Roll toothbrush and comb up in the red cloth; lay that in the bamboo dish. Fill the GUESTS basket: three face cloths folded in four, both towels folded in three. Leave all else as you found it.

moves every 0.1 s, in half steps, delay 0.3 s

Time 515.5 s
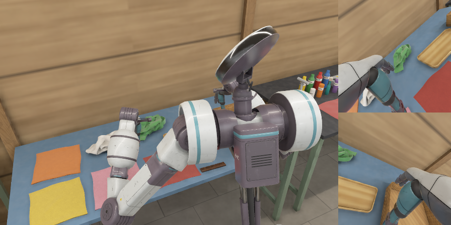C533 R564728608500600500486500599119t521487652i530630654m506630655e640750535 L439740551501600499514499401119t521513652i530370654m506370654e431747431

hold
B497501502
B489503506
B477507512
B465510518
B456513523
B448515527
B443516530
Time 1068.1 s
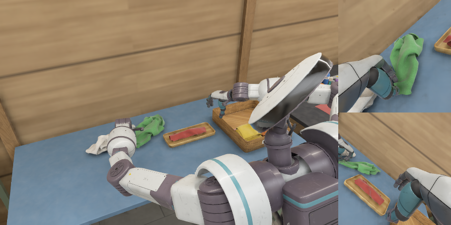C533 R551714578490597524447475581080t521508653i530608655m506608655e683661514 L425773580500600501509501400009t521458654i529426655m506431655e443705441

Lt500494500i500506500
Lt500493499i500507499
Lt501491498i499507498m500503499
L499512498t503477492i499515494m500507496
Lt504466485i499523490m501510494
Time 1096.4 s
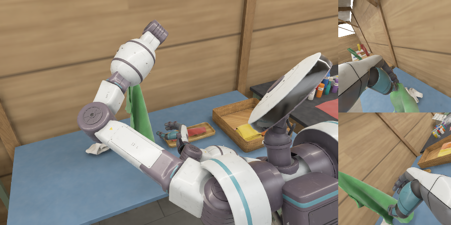C533 R479701516420518557558500581046t521524653i529590655m506590655e605746488 L442632550487594531599516495000t519448653i529432655m505443653e429635439

R470488491500514500500t500501500i500499500 L519516505500494496500e510482509
R470480491500514500500t499497501i500503501e441472500 L519508505503494497500e509480505
R472486491500516500500e441470504 L519516505501494497500e510488507
R471488493500516500500i500501500e442468508 L520524506499494498500e508494509
R472488497499514498500e448464510 L518518505e508494508
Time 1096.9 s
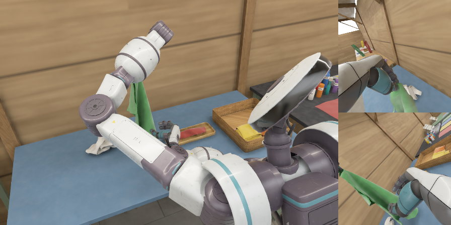C533 R472697514428517567568500573039t522528653i530587654m506588654e588744484 L448633552487594532599513502000t519448653i529432655m505443653e432628440

R478486499499512498500e456464509 L517516504501496497500e507494506
R483492496500510500500e467474506 L514516502e506494504
R489494496500506500500e476482504 L510510502e505490502
R495496498 L505504502e502492499
hold
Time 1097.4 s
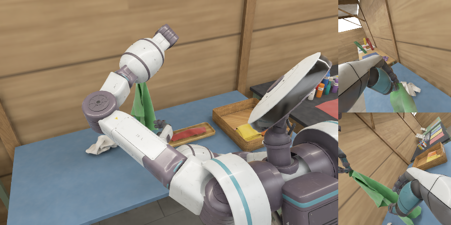C533 R465694513438517576577500563040t521527654i530588654m506588654e574735486 L452639553487594531599511507000t519448653i529432655m505443653e434626441

hold
R500500500500502500500
R500500500
hold
hold
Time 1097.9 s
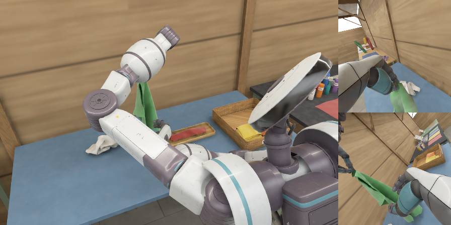C533 R464693513439517577579500562040t521527654i530588654m506588654e571732487 L453640553487594531599511507000t519448653i529432655m505443653e434625441

hold
hold
hold
hold
hold
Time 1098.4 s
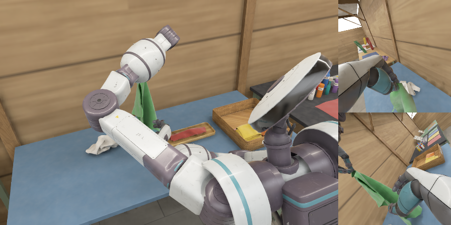C533 R464693513440517578579500561040t521527654i530588654m506588654e571732487 L453640553487594531599511507000t519448653i529432655m505443653e434625441

hold
hold
hold
hold
hold
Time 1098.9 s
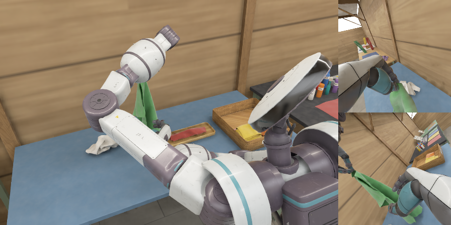C533 R464693513440517578579500561040t521527654i530588654m506588654e571732487 L453640553487594531599511507000t519448653i529432655m505443653e434625441

hold
hold
hold
hold
hold
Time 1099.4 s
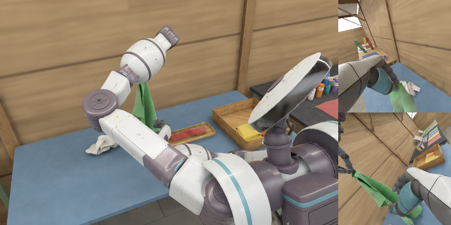C533 R464693513440517578579500561040t521527654i530588654m506588654e571732487 L453640553487594531599511507000t519448653i529432655m505443653e434625441

hold
hold
hold
hold
hold
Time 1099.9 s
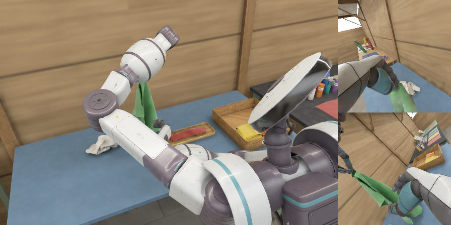C533 R464693513440517578579500561040t521527654i530588654m506588654e571732487 L453640553487594531599511507000t519448653i529432655m505443653e434625441

hold
hold
hold
hold
hold
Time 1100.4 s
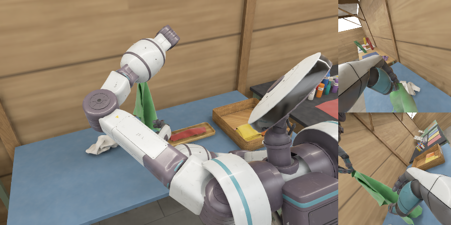C533 R464693513440517578579500561040t521527654i530588654m506588654e571732487 L453640553487594531599511507000t519448653i529432655m505443653e434625441

hold
hold
hold
hold
hold
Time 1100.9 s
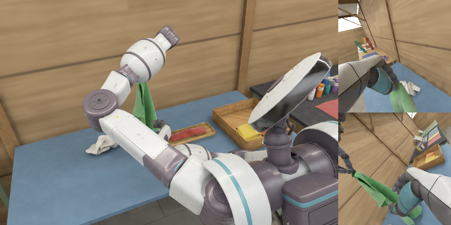C533 R464693513440517578579500561040t521527654i530588654m506588654e571732487 L453640553487594531599511507000t519448653i529432655m505443653e434625441

hold
hold
hold
hold
hold
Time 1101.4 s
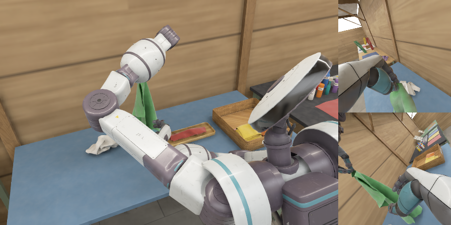C533 R464693513440517578579500561040t521527654i530588654m506588654e571732487 L453640553487594531599511507000t519448653i529432655m505443653e434625441

hold
hold
hold
hold
hold
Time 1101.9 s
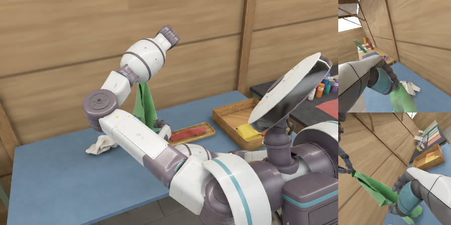C533 R464693513440517578579500561040t521527654i530588654m506588654e571732487 L453640553487594531599511507000t519448653i529432655m505443653e434625441

hold
hold
hold
R496500506e501492508
R493502514e501484517
R492504521e504478524
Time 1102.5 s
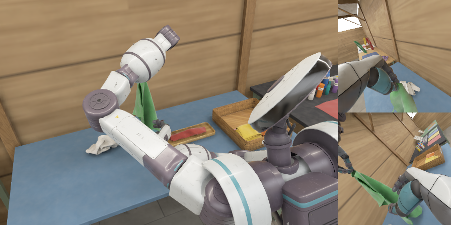C533 R464693513440517578579500561040t521527654i530588654m506588654e571732487 L453640553487594531599511507000t519448653i529432655m505443653e434625441

R492504526e504472529
R490502526e503466531
R488504527498498501500e503464531
R488504527e503464531
R489504529e502462530
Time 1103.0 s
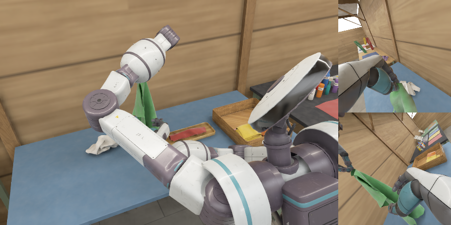C533 R462694518440517578579500561040t521527654i530588654m506588654e571728492 L453640553487594531599511507000t519448653i529432655m505443653e434625441

R489502529499500498500e501462528
R489502529e499474518
R489504529e499490507
R486502528e498492505
R483502525e494478511
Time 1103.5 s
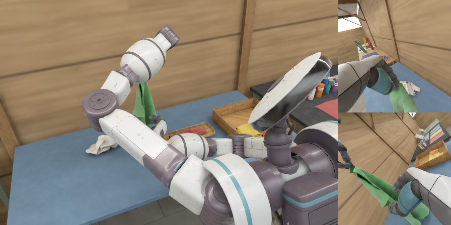C533 R459695525439517578579500562040t521527654i530588654m506588654e571717500 L453640553487594531599511507000t519448653i529432655m505443653e434625441

R481502521e491466515
R478502519e486472508
R473502514e482486499
R470502507e479494492
R470500502e475494489
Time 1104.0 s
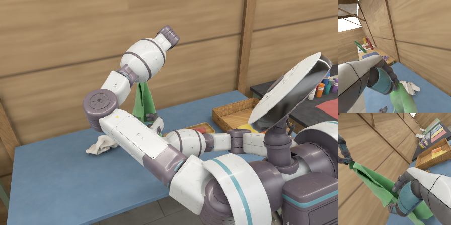C533 R454695533439517578579500561040t521527654i530588654m506588654e570712503 L453640553487594531599511507000t519448653i529432655m505443653e434625441

R472500497e477494488
R475502493
R482500495
R487500495
hold
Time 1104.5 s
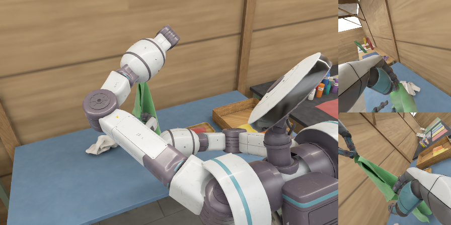C533 R446696534439518578579500562040t521527654i530588654m506588654e564709500 L453640553487594531599511507000t519448653i529432655m505443653e434625441

hold
hold
hold
hold
hold
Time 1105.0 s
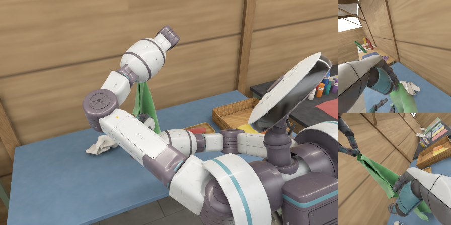C533 R444696533439518578579500562040t521527654i530588654m506588654e561709499 L453640553487594531599511507000t519448653i529432655m505443653e434625441

hold
hold
hold
hold
hold
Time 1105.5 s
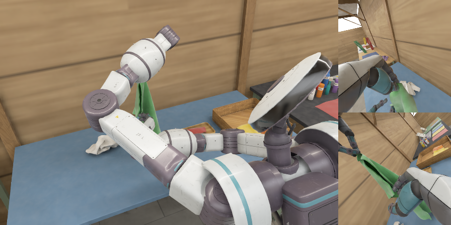C533 R444696533439518577579500562040t521527654i530588654m506588654e561709499 L453640553487594531599511507000t519448653i529432655m505443653e434625441

hold
hold
hold
hold
hold
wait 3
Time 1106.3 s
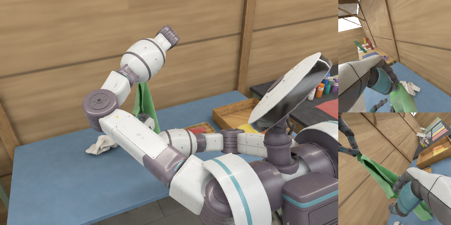C533 R444696533439518577579500562040t521527654i530588654m506588654e561709499 L453640553487594531599511507000t519448653i529432655m505443653e434625441

hold
hold
hold
hold
hold
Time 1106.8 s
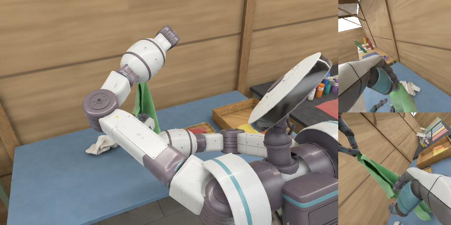C533 R444696533439518577579500562040t521527654i530588654m506588654e561709499 L453640553487594531599511507000t519448653i529432655m505443653e434625441

hold
hold
hold
hold
hold
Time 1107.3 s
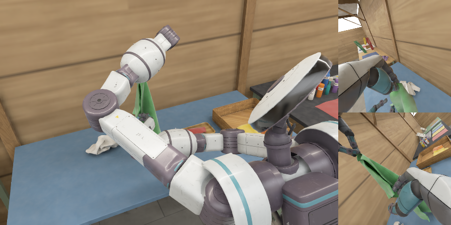C533 R444696533439518577579500562040t521527654i530588654m506588654e561709499 L453640553487594531599511507000t519448653i529432655m505443653e434625441

hold
hold
hold
hold
hold
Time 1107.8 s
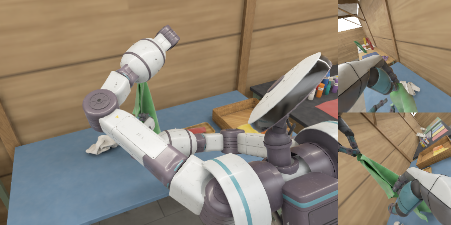C533 R444696533439518577579500562040t521527654i530588654m506588654e561709499 L453640553487594531599511507000t519448653i529432655m505443653e434625441

R496498502
R493496505
R491492508
R489490509
R490492507
R493496503
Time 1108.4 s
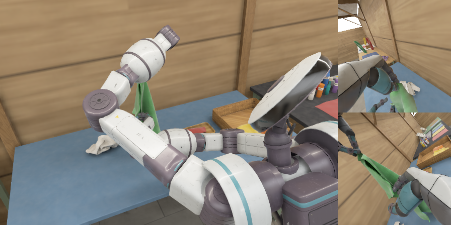C533 R443695534439518578579500562040t521527654i530588654m506588654e561709499 L453640553487594531599511507000t519448653i529432655m505443653e434625441

R496498502
hold
hold
hold
R503500501t500505500i500497500m500497500
